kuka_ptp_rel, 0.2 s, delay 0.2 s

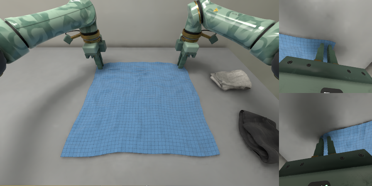R joints 116 22 -90 55 -124 112 87, 717 -194 157, 1 2 -100, -100 1 0, 12. L joints 117 21 -93 57 130 -110 -19, 711 184 157, 1 0 -100, 100 -1 1, 12. Torso joints 99. Base. Head 0 50. Camera 266 0 485, 64 0 -77, 0 -100 0

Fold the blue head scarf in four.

R: PTP_REL {A1 -0.01, A2 -0.07, A3 -0.01, A4 -0.15, A5 0.01, A6 0.00, A7 -0.08}
R: GRIP(10.9)
L: GRIP(12.1)
